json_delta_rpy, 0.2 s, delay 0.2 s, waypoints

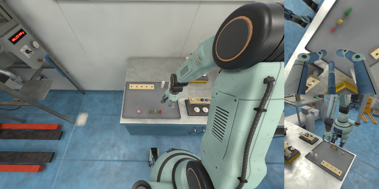R 382 29 121, 0 -1 -100, 98 20 -1, 31, tips 0 -24 146, 20 11 146, -21 12 146. Base. Camera 40 212 781, 52 2 -85, 3 -100 0

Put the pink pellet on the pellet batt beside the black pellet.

{"arm": {"position": {"x": -17.9, "y": 99.9, "z": -1.8}, "rotation": {"roll": 0.7, "pitch": -0.3, "yaw": -0.1}, "thumb": {"thumb_x": 0.0, "thumb_y": -0.1, "thumb_z": 0.0}, "index": {"index_x": 0.0, "index_y": 0.1, "index_z": 0.0}, "middle": {"middle_x": 0.0, "middle_y": 0.1, "middle_z": 0.0}}, "base": {"forward": -0.1, "left": 0.3, "turn_left": 0.0}}
